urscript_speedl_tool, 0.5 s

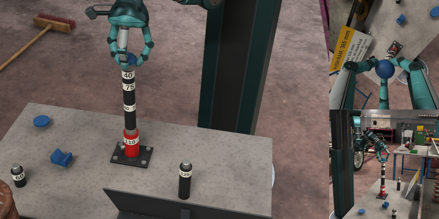R -83 588 886, -5 96 -29, 16 29 94, 33, tips 0 -24 151, 21 12 151, -22 13 151. Base. Camera 924, 1 64 77, 100 -2 0

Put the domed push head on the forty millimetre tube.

speedl(in_tool([0.000, -0.001, -0.002, 0.00, 0.00, 0.00]), a=5)
rq_move(183)
set_thumb([0.000, -0.071, 0.032])
set_index([0.080, 0.046, 0.050])
set_middle([-0.080, 0.048, 0.050])
set_base([0.000, 0.000, 0.000])
